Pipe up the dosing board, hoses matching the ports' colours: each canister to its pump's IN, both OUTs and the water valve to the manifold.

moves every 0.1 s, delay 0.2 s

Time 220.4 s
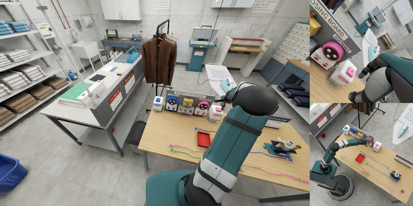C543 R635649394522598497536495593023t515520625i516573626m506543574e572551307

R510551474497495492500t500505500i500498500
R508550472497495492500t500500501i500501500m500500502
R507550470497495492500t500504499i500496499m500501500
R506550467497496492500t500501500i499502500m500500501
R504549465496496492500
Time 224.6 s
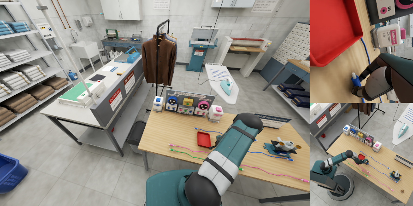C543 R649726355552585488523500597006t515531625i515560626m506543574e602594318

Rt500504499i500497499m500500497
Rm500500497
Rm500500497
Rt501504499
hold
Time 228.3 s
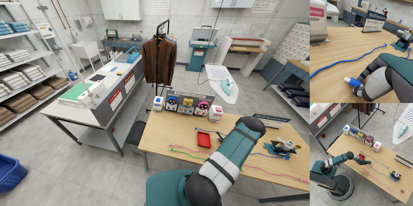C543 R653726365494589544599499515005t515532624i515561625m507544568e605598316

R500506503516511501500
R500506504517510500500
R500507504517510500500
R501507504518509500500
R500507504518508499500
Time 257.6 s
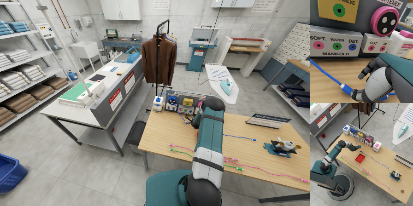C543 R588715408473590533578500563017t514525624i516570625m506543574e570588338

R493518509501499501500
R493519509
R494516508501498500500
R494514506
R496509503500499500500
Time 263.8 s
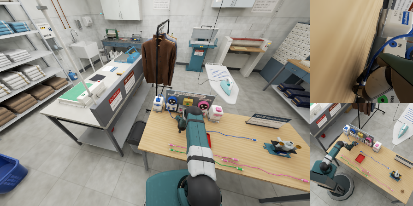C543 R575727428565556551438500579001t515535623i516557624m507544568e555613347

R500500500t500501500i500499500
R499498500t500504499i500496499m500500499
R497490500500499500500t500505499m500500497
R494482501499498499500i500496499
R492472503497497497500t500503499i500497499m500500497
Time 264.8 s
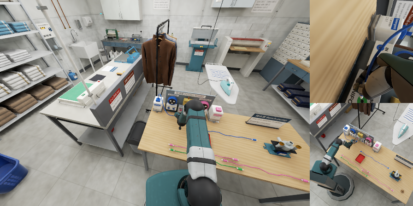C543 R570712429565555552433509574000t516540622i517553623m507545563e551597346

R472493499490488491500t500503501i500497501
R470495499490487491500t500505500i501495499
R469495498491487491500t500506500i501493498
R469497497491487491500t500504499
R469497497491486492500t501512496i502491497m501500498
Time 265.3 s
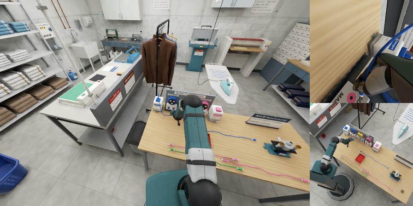C543 R557705430563554556423534554000t515540625i516553626m506544575e544588343

R469498497492486492500t501513496i502490496m501500497
R469499497492486492500m500500497
R471501500492486492500t501515495i502488495m500500497
R477506508493489493500t501518494i502487494m500500497
R487507509496493496500t501520493i501485493m500500497
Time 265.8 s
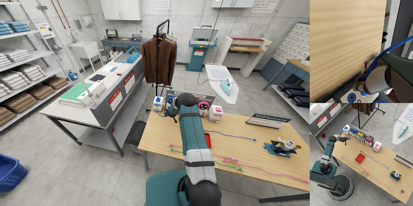C543 R539704428556554563420554525000t515539626i518548625m506544572e535584342

Rt502522492i501484493m500500497
R499501500t503524491i503482491m500500497
R500500499m500500497
Rm500500497
Rm500500497
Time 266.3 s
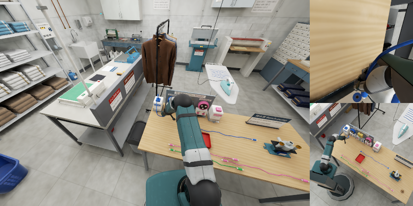C543 R535705431553554565421559516000t514541625i517549625m506544567e533587343

Ri504480491m500501498
R500501500
Rm500501499
hold
hold
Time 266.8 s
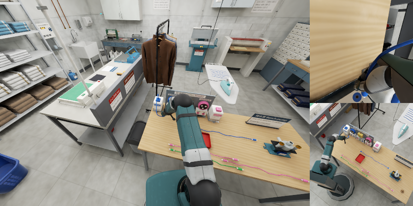C543 R535705431553554565421559516000t513542625i517550625m506545563e533587343

hold
hold
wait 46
R501501499500501500500
R505501492500506504500
R509500485499511508500
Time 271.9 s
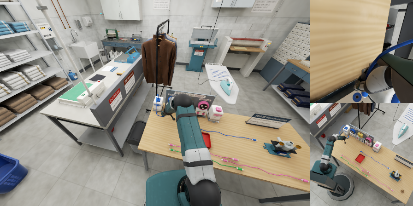C543 R535705431553554565421559516000t513542625i517550625m506545563e533587343

R511500484499515510500
R512502486499516510500
R513504489499516510500
R513505491499516510500
R513505493499516511500
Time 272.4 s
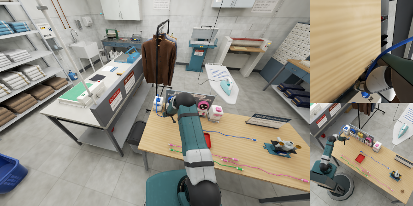C543 R539705424557562554418549531000t513542625i517550625m506545563e536583342

R513505494500516511500
R512505495500516511500
R512505496499516510500
R512506497499516510500
R512506497500516511500
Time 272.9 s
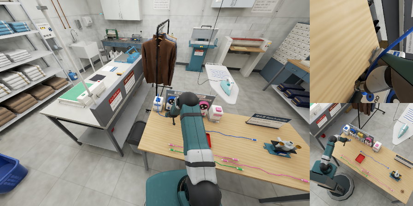C543 R546708420557574535424532556000t513542625i517550625m506545563e540583342

R512506497500517511500
R512505498500516510500
R511505498501516510500t503519493i503483492
R511505498501516510500t503514496i502488495
R512505499500517510500t503512496i502490496
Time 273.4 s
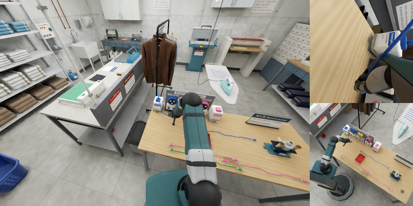C543 R552711418550585519438520576000t513542625i517550625m506545563e544584342

R512504499500516510500
R511505499501516510500t503512496i502489496
R511505499501516510500
R512505499501517510500
R512505499501517510500
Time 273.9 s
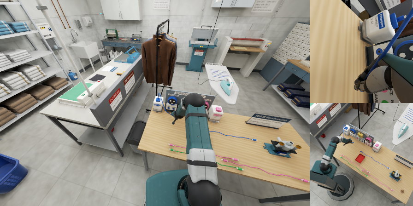C543 R556713417539592508458510590000t513543625i518551625m506545563e547586342

R512505499501516510500
R512505500501516510500
R512505500502516510500
R513506500502517510500t503512496i501488495
R514506499502517510500t504513496i502487495
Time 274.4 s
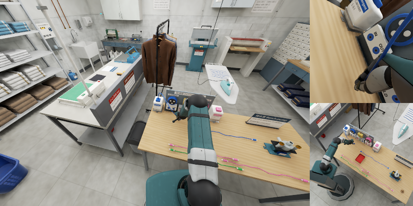C543 R562716416520598500488503599000t512542625i517551626m506545563e552588343

R514507499501516510500t504514496i502486495
R516511499501516509500t504515495i502485494
R517514498502514508500t504516494i502484493
R516516497501510505500t505518494
R513515497t505519493i500485493
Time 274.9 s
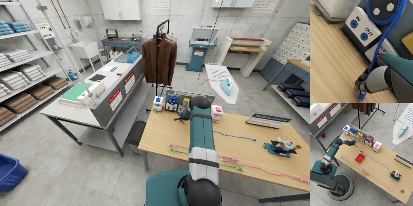C543 R569720416503600499517500599000t512542625i520548625m506545563e557592343

R507511498500501500500t507518493i500487493
Rt507519493i501486493
hold
Rt509517494
hold
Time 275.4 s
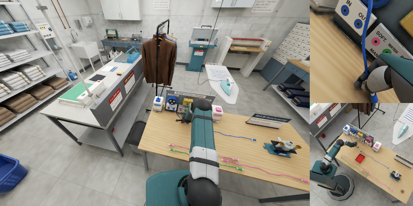C543 R573725415500600500523500597000t508547623i518544623m506545562e559596344

hold
Rt509515495i502488494m500500501
Rt508502499i500501499m500498503
Rt508484502i498519503m500499508
Rt507476501i497527502m500499507
Rm500500506
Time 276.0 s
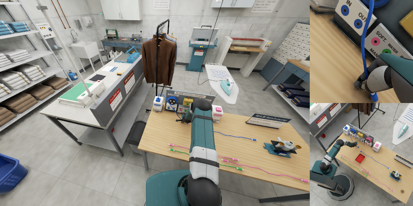C543 R573725415500600500523500597000t508545623i518546623m506544566e560596344

Rm500500502
Rm500500502
Rm500500502
Rm500500502
Rm500500502
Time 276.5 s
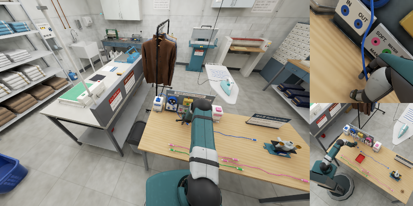C543 R573725415500600500523500597019t515523624i515571625m506544572e560596344

R500500500
R500498500
R500494500
R500487500
R500482500
R500480499
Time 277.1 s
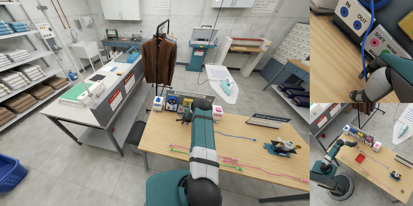C543 R573722415500600500523500597020t515522624i515571625m506543574e559593343

R500482500
R500490500
hold
hold
hold
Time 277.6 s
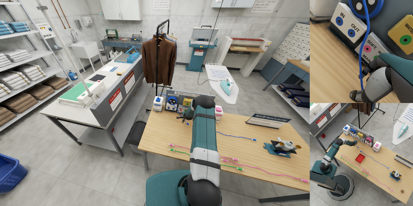C543 R573715415500600500523500597020t515522624i515571625m506543574e559587341

hold
R512499496501507503500t501501500
R524496492502513506500t501506499i501496499m500500499
R531495489503517508500t500502500i500499500m499500500
R531495488503517508500t500505499i500496499m500500499
R528496489503516507500t500499501i499500501m500500501
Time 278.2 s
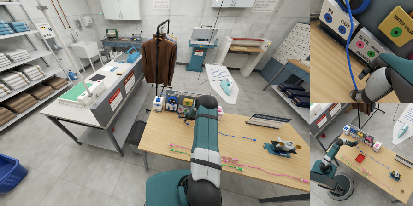C543 R580713412494600503537500593016t515526624i516569625m506543574e563586339

R524497490503513505500t500502500i500499500m500500501
R515498494502507503500t500498501i500502501
Rt500498500i500501500
hold
R501501500500500500500i500499500
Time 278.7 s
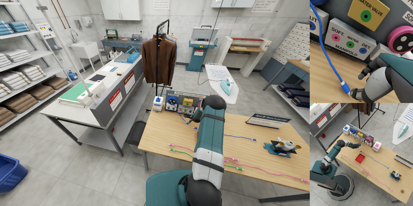C543 R589711409487599509554500584016t515526624i516570625m506543574e568584337

hold
R500502500500501501500
R499507501502504503500
R499512502504508505500
R500516502505510507500
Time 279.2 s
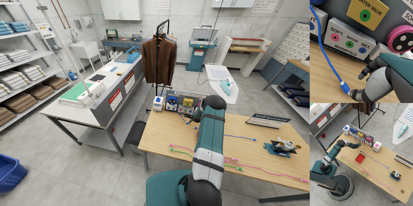C543 R589712409486599509555500584017t515524624i516569625m506543574e568584337

R499518503506511507500
R497519504505509506500
R496520504504505504500
R495518505502502502500
R495514504
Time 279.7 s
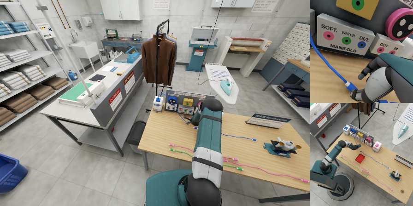C543 R588721411477595521568500573017t515524624i516569625m506543574e569593340

R497509502
hold
hold
hold
Rt500505500i499495500
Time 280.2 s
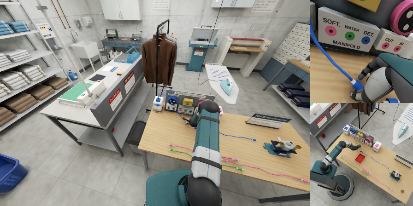C543 R586724412477595522568500573017t515524624i516569625m506543574e568597341

hold
Ri500495500
Rt500504500i501494500
Ri501494500
Rt500504500i501494500
Rt500504500i500496500
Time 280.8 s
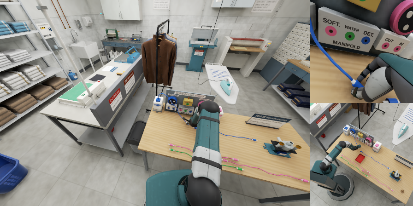C543 R586724412477595522568500573007t515531624i516561626m506543574e569597341

Rt500503499i500496498
Rt501506498i501492497m500500497
Rt501510497i502489496
Ri502491497m500500497
Rt501511497i502490497m500500497
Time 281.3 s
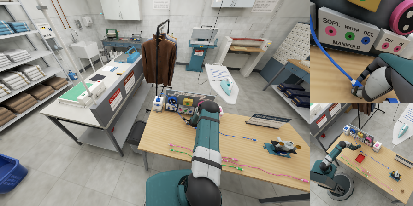C543 R586724412477595522568500573005t515531624i516558625m506544573e569597341

Ri501491497m500500497
Rm500500497
hold
R499501501499497498500t501508498i501492498m500500497
R496501503496492495500t501507498i501494498m500500497
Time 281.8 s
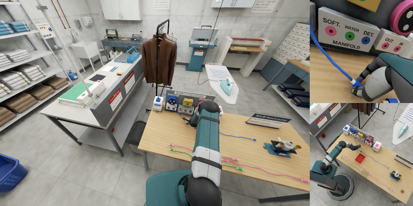C543 R586724412477595522568500573005t515532624i516558625m506544568e569597341

R494501504494488492500t501506498m500500497
R494501504494485491500t500505499i500495499m500501498
R494501504494484490500
R493501504494484490500t500505499i500496499m500500501
R492501503495484490500
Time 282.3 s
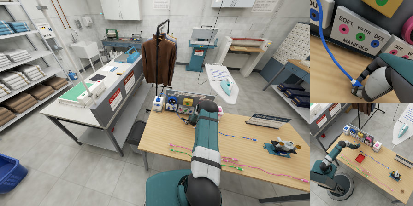C543 R584725413486599509551499586006t515531624i516559626m506545564e567597342

R492502503496484490500m500500502
R493502503496484490500
R493502503497484490500t501504499
R493501503498484489500t500504499m500500501
R492501502498484489500
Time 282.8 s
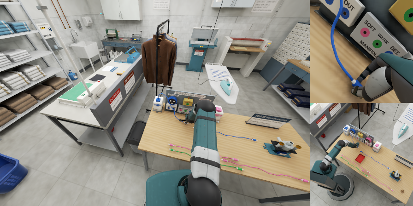C543 R581725415503600500524500597006t515531624i516559626m506544566e564597343

R492502502498484489500
R493502502499484489500
R493502502500484488500
R492502501501484488500m500499501
R492503501502485488500
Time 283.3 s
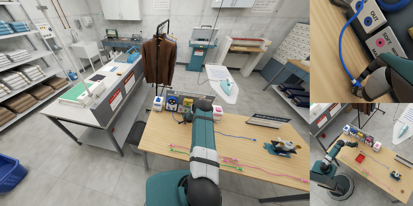C543 R579725416523597501495500600006t516531624i516559626m506544567e561597344

R492503501502485488500
R492504500503485487500
R492504500504485487500
R492504500505486487500
R492505500505487487500
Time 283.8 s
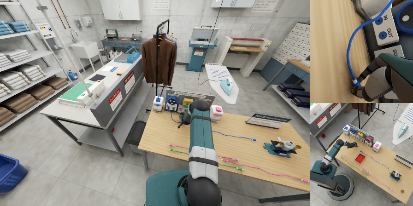C543 R576726417541590513470499596005t515531624i516559626m506543568e558598345

R491505500506487487500
R491505500507488486500
R491505501508488486500
R491505501509489486500
R491505500509490487500
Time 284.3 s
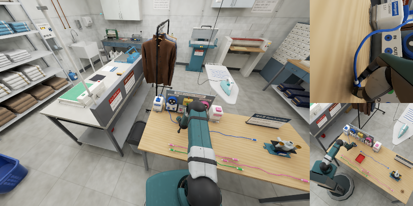C543 R572726418556576533449500586005t514531624i516559626m506543568e555601346

R491505500510491487500
R493504500508493489500
hold
hold
R500501500501500500500
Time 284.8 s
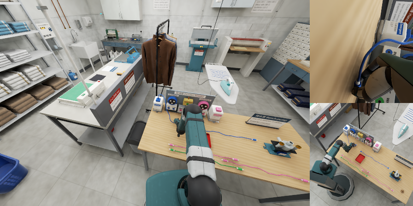C543 R569727419564556553436500577006t514531624i516559626m506543568e552609347

hold
R500502500500500500500
hold
Rt502507498i501495498
R500501500t503512496i502489496
R499499500t503518494i503483493m500501498
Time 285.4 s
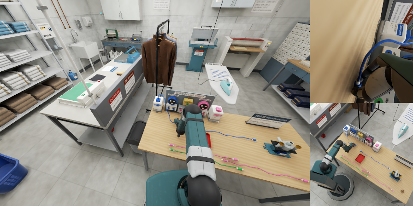C543 R569727419564556553436500577006t515531624i516559626m506543568e552609348

R497490501t503518494i503482493m500500497
R495480503499498499500m500500497
R492470506497496496500t502518494m500500497
R490465506494494494500m500501498
R488467506492492491500
